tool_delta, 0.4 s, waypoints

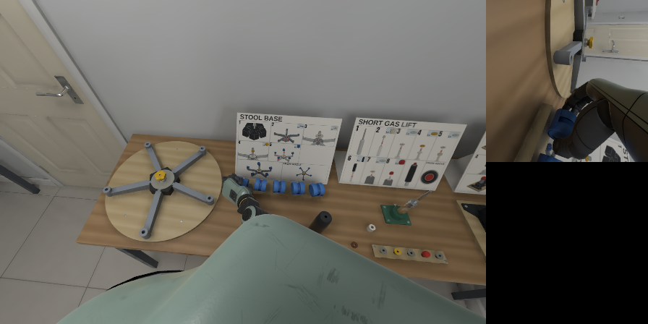R -8 796 457, 31 58 76, -93 0 38, 53, tips 19 19 149, 31 91 150, 8 91 150, -13 48 80. Base. Head -61 54. Camera 1625, 0 81 58, 100 0 0

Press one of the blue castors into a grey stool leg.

R501500503500500500487t500507500i500492500m500492500r500500501 B500500500
